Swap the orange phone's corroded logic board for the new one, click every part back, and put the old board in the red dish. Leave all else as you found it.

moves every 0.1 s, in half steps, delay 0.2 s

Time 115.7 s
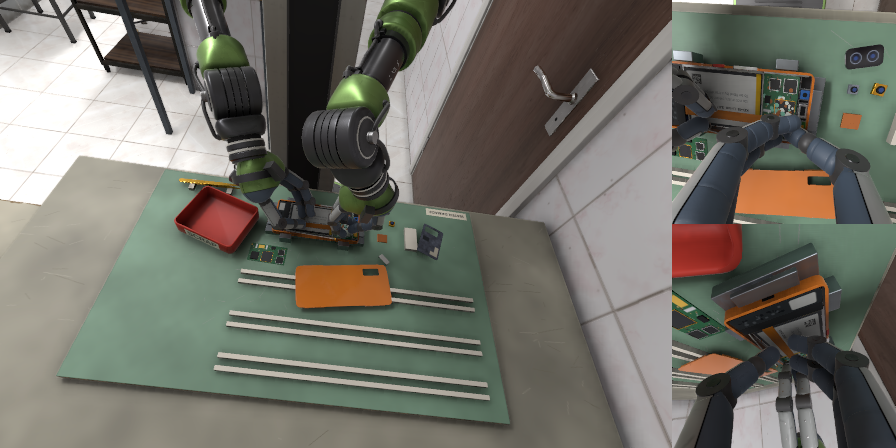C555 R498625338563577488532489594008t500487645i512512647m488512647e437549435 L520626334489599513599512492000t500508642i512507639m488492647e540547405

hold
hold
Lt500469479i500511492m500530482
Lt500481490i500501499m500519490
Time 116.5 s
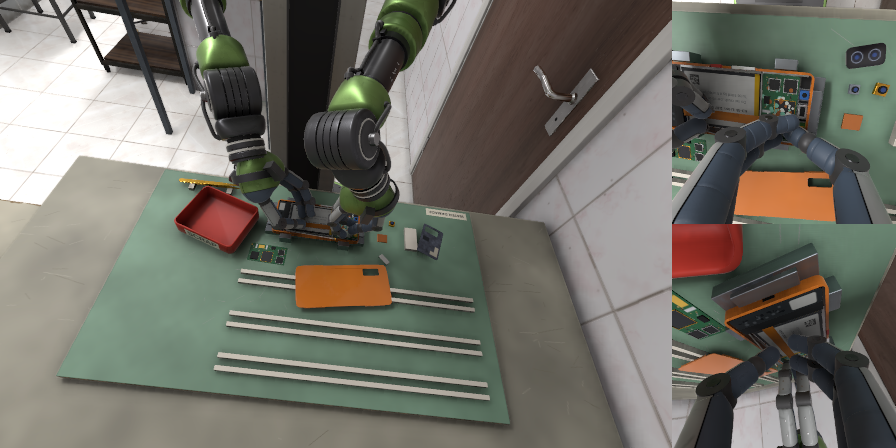C555 R497625338563577488532489594008t500487645i512512647m488512647e437549435 L520626334489599513599513491000t500508643i512504641m488492646e540547405

Lt500504502m500497501
Lt500505502m500499500
Ri500509505
Lt500503502i500501500m500501500
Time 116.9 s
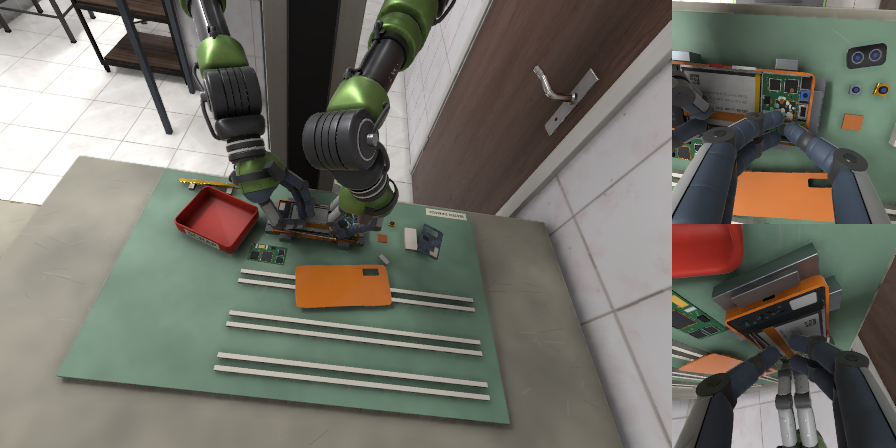C555 R497625338563577488532489594008t500487645i512512647m488512647e437549435 L520626334489599513599512491002t500509645i512491647m488490646e540547405

Lt500497501i500505500m500505500
hold
Lt500497500m500505500
Lt500497499i500502499m500502499
R501528506500502502500 Lt500492496i500504498m500506497
Lt500488493i500508496m500510495
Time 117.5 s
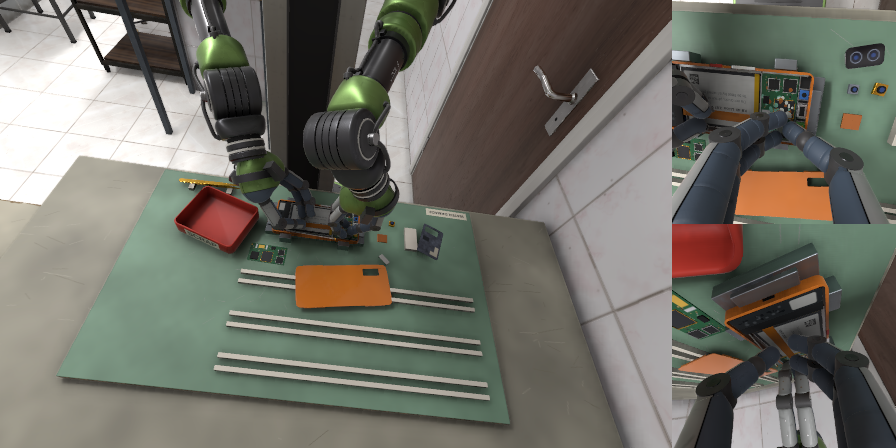C555 R497625338563577488532489594008t500487645i512512647m488512647e437549435 L520626334489599513599512491000t500507646i512495647m488492647e540547405

Lt500487493i500508496m500511495
hold
L500502500500500498500i500505497
L498502498501500494500
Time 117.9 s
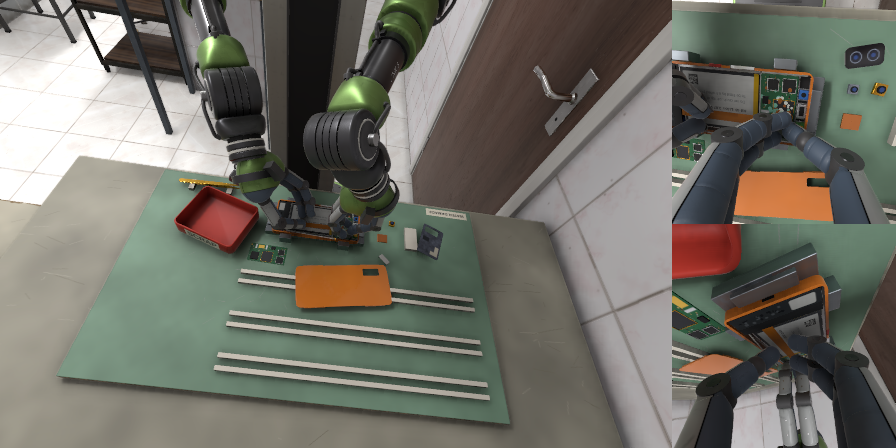C555 R497625338563577488533488594008t500487645i512512647m488512647e437549435 L520626334489599513599512491000t500507645i512499645m488491647e540547405

Ri500509504 L496500499500500490500
L496498499500500488500
L496498499499500486500
Ri500509505 L496498499499500484500
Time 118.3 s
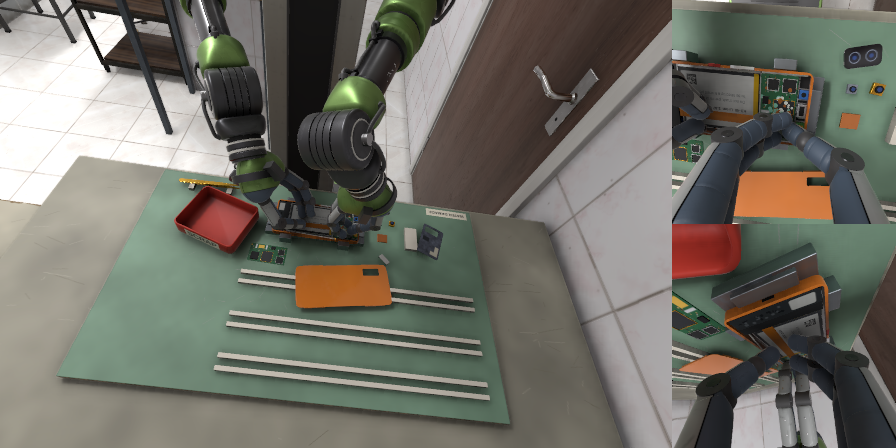C555 R497625338563577488533488594008t500487645i512512646m488512647e437549435 L520626334493599513599508491000t500507645i512499644m488491647e539547404

L496498499499500484500
L498496500499500484500
L500496500499500486500
L504498499500500488500
